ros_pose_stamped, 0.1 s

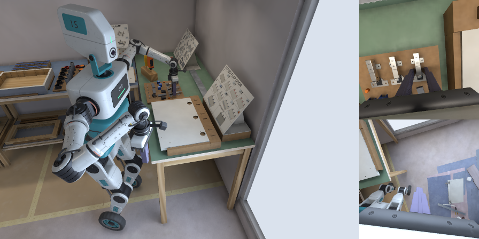R 379 -340 279, 0 0 -100, 0 -100 0, 0. L 301 584 19, 0 0 -100, 40 -92 0, 36. Base. Camera 636 -933 1028, -14 76 -64, 98 19 1
right_pose: {position: {x: 0.3787, y: -0.3396, z: 0.2792}, orientation: {x: 1.000, y: 0.000, z: 0.001, w: 0.001}}
right_gripper: {position: 0.0000}
left_pose: {position: {x: 0.3009, y: 0.5842, z: 0.0189}, orientation: {x: 0.979, y: 0.203, z: -0.001, w: 0.000}}
left_gripper: {position: 0.0363}
base: {forward: 0.0000, left: 0.0000, turn_left: 0.000}

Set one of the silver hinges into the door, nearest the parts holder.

right_pose: {position: {x: 0.3787, y: -0.3397, z: 0.2792}, orientation: {x: 1.000, y: 0.000, z: 0.001, w: 0.001}}
left_pose: {position: {x: 0.3007, y: 0.5843, z: 0.0177}, orientation: {x: 0.979, y: 0.203, z: 0.000, w: 0.000}}
left_gripper: {position: 0.0003}
base: {forward: -0.0001, left: 0.0000, turn_left: 0.000}
